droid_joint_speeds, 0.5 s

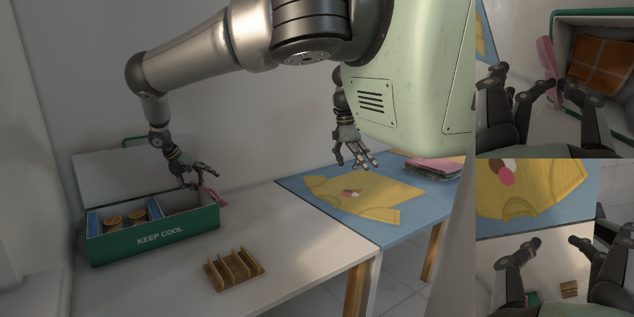R joints 97 19 -120 90 -70 10 -35, 515 -141 213, -11 -10 -99, -96 -24 13, 44, tips 0 -32 145, 23 101 131, 0 30 147, -23 103 129. L joints 75 50 -106 53 -48 35 29, 613 405 146, 14 -47 -87, -26 83 -49, 0, tips 0 13 144, 23 -78 145, 0 -4 146, -23 -77 145. Torso joints 892. Base. Camera -312 401 573, 93 -15 -34, -17 -98 -3

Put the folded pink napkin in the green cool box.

[0.00, 0.00, 0.00, 0.00, 0.00, 0.00, 0.00, 0.65, 0.000, 0.000, 0.000, 0.000, 0.000, 0.000, 0.000, 0.000, 0.000, 0.000, 0.000, 0.000, -0.16, -0.14, -0.16, -0.50, 0.12, 0.32, -0.18, 1.00, 0.000, 0.000, 0.000, 0.000, 0.000, 0.000, 0.000, 0.000, 0.000, 0.000, 0.000, 0.000, 0.000, 0.000, 0.000, 0.000]
